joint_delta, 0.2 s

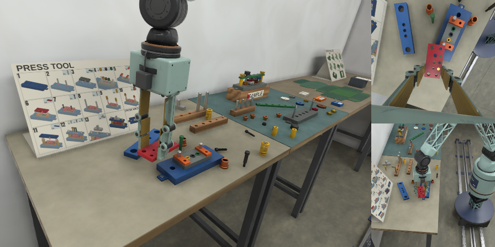R joints -10 32 107 1 39 112, 754 126 959, 2 1 -100, -98 22 -2, 55. Torso joints 73. Base. Camera 491 623 1292, 31 -85 -42, -92 -38 10

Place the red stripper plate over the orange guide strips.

R529467537490505543490 B500500500
